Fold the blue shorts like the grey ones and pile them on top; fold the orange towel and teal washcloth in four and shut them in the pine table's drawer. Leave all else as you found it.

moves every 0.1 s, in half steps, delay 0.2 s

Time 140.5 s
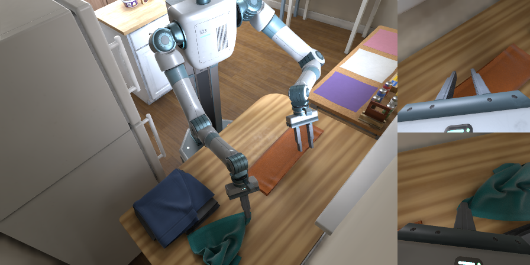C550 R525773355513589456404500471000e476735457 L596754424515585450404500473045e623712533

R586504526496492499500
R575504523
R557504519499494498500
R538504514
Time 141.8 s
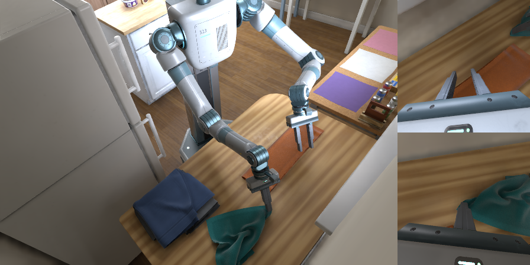C550 R547773361517587454407499464000e487731460 L596754424515585450404500473045e623712533

R568504525499490498500
R568504525498488499500
R568504525498488499500
R558504522
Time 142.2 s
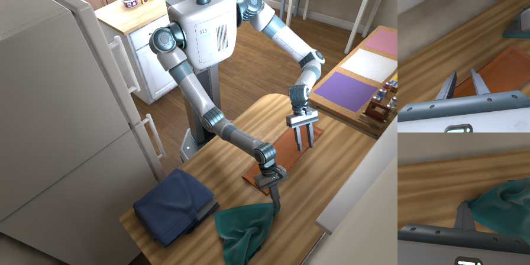C550 R557773365520587454409500459000e491729461 L596754424515585450404500473045e623712533

R545504518501492498500
R528504513
hold
hold
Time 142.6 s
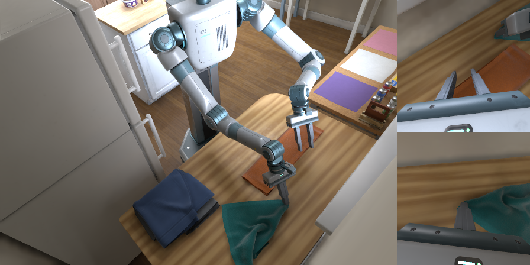C550 R566773367522586454411500455000e495727462 L596754424514585450404500473045e623712533

hold
hold
R493484502 L490498484500502500500
R482464503500502500510 L481498465500506500500
R465442500500506500507 L469498438500510500500
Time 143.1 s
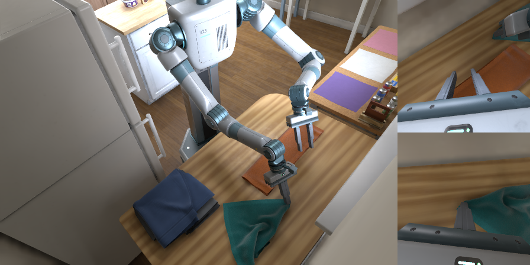C550 R566773368523586455411500455000e495727462 L596754423514585449404500473045e622712532

R446432498500508500511 L457498420500512500497
R424438496502510501500 L448496409500514500500
R406450492502512501508 L443496405500516500500
R388462491502514501500 L441500407500518500500
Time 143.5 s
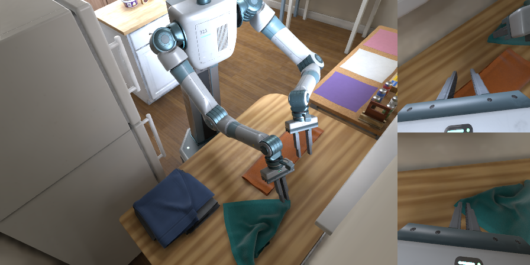C550 R561764368522586454410500457011e494728462 L591754413511585449402500478042e619711526

R376470489502516501508 L438502408498520499500
R369476491502516501500 L436506409498520499500
R366482493501516502506 L435510411498520499500
R369492498501516502500 L435518413498522499500e437478424
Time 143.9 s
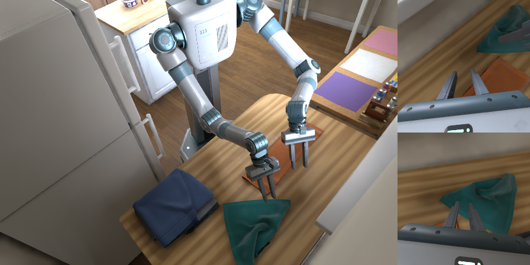C550 R540758366518587453406500466027e485733462 L581755396505585448401500490042e608709509

R374500503501516502504 L435522413498522499500
R380514509502516501500 L434526415498522499500
R385526515502516501500 L433526419500520500500
R403530516502514501500 L439524431500518500500
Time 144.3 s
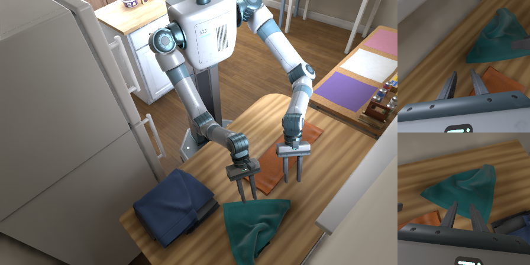C550 R519758366513587453403500474037e475739464 L570758381499585448400500502042e598705497

R423526514502512501500 L451520447498514499500
R453518511 L472512468
R477508508499504502503 L487506488498504499500
hold
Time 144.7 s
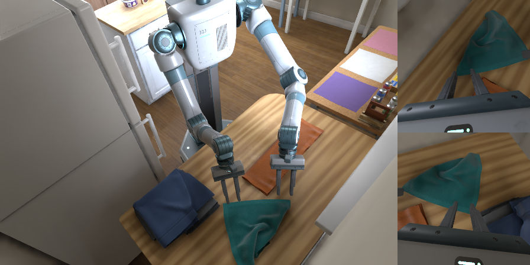C550 R506762368510588453402501480037e469743468 L562762372495585448401500510042e589703490

hold
R499498502
hold
hold
